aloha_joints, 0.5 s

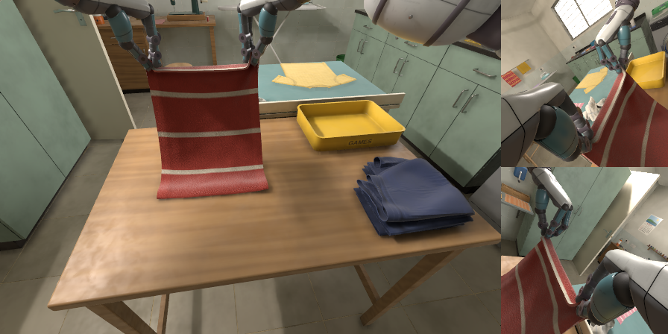R joints 133 47 -80 93 92 -55 4, 866 -122 289, 17 16 -97, 70 67 23, 0, tips 21 47 154, 31 63 155, 4 59 153. L joints 123 45 -66 92 87 -62 1, 866 119 291, 17 -16 -97, -68 70 -23, 0, tips 18 -44 153, 30 -61 154, 7 -63 155. Torso joints 286. Base. Head -10 42. Camera 258 -14 462, 73 -13 -67, -17 -99 0
[2.151, 0.778, -1.144, 1.611, 1.524, -1.089, 0.024, 0.00, 0.018, -0.044, 0.153, 0.030, -0.061, 0.154, 0.007, -0.063, 0.155, 2.316, 0.820, -1.393, 1.623, 1.610, -0.957, 0.072, 0.00, 0.021, 0.047, 0.154, 0.031, 0.063, 0.155, 0.004, 0.059, 0.153, 0.286, 0.000, 0.000, 0.000, -0.173, 0.731]

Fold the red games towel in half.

[2.188, 0.841, -1.104, 1.740, 1.535, -1.122, 0.121, 0.00, 0.026, -0.083, 0.136, 0.028, -0.037, 0.142, 0.007, -0.049, 0.148, 2.367, 0.882, -1.355, 1.744, 1.624, -0.997, 0.150, 0.00, 0.026, 0.086, 0.136, 0.028, 0.036, 0.142, 0.007, 0.048, 0.147, 0.288, 0.000, 0.000, 0.000, -0.174, 0.731]
